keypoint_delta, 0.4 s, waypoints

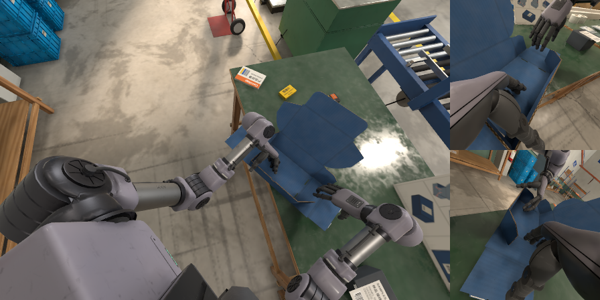R 409 717 47, 0 100 1, -61 0 79, 96, tips 14 -12 123, 26 105 124, 5 106 125, -16 106 122, -40 102 103. L 166 726 192, -22 74 -64, -94 -32 -5, 96, tips 15 11 123, 26 -104 125, 5 -107 126, -16 -104 122, -39 -101 104. Base. Camera 1597, 0 93 36, 100 0 0

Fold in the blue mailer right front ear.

R484513438495500497501500502t500500500i500500500m500500500r500500500l501499500 L497512501497491496494500497t499499500i500498500m500500500r499487496l500498500 B500500500
